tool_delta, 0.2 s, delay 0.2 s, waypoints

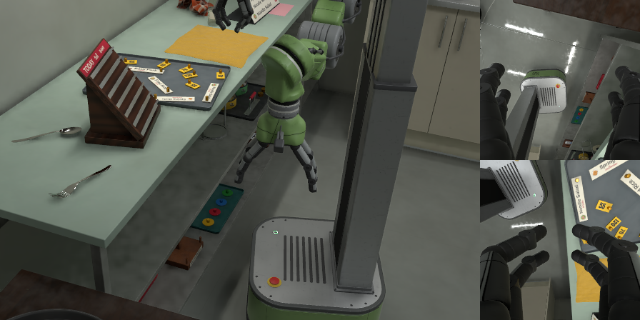R 5 680 1762, 1 100 0, -91 0 41, 29, tips 18 -23 146, 18 22 147, -18 22 147, -18 -22 147. L 102 696 985, 0 100 0, -99 0 14, 126, tips 18 74 147, 18 -74 147, -18 -74 147, -18 74 147. Base. Camera 927, 2 56 83, 100 -4 0

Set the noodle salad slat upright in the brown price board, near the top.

R500501500500500500501t500500500i500501500m500501500r500499500 L500501500501500502500 B549451602
